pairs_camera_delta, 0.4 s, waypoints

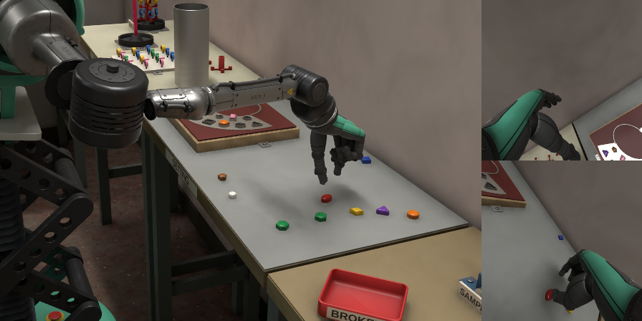R 164 22 1176, 3 91 41, 68 -32 66, 16, tips 15 25 124, 15 69 126, 7 44 74, -10 40 66, -21 39 59. L 13 -478 1474, -3 91 42, -92 14 -37, 96, tips 15 12 123, 21 -106 124, 4 -106 125, -13 -107 122, -28 -104 102. Base. Camera 563, 3 -91 -42

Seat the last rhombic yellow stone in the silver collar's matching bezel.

R: position x=+39 y=+43 z=-49 rotation rx=+2.0 ry=+7.7 rz=+5.9 grip=-1 thumb thumb_x=+0 thumb_y=+0 thumb_z=+0 index index_x=-1 index_y=+0 index_z=-1 middle middle_x=+0 middle_y=+0 middle_z=+0 ring ring_x=+0 ring_y=+0 ring_z=-1 little little_x=+0 little_y=+0 little_z=+0 | base forward=+0 left=+0 turn_left=+0.0
